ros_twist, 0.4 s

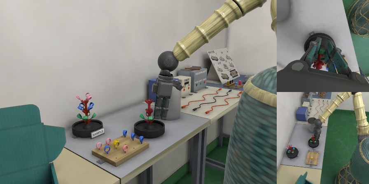R 595 -271 907, 10 10 -99, -69 73 1, 22. Camera 41 515 1261, 63 -73 -26, -76 -65 -2

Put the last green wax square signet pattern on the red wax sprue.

twist: {linear: {x: 0.000, y: -0.001, z: 0.000}, angular: {x: 0.00, y: 0.00, z: 0.00}}
gripper: {position: 0.037}
